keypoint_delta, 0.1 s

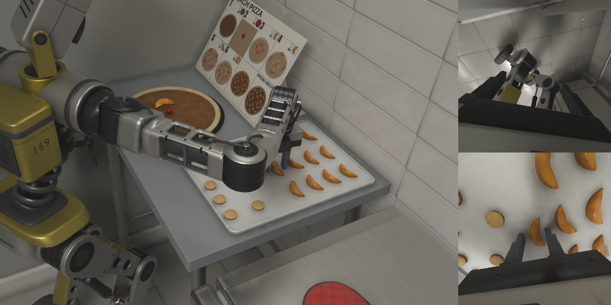R 162 842 1028, 0 100 0, 96 0 28, 40. L -450 1040 1236, 17 97 -17, 98 -16 8, 110. Base. Camera 1722, 3 62 79, 100 -4 0

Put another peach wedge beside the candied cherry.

R500501500500501500500501500 B500500500
